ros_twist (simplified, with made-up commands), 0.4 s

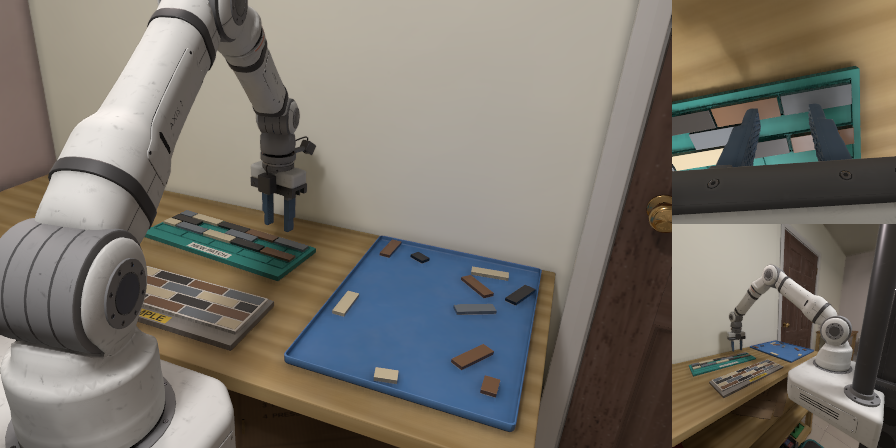R 677 115 59, 0 0 -100, -21 -98 0, 43. Base. Camera -263 -399 549, 84 34 -42, 39 -92 4

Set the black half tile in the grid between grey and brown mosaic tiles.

twist: {linear: {x: 0.058, y: -0.216, z: 0.003}, angular: {x: 0.01, y: 0.00, z: -0.19}}
gripper: {position: 0.043}
cmd_vel: {linear: {x: 0.000, y: 0.000}, angular: {z: 0.000}}
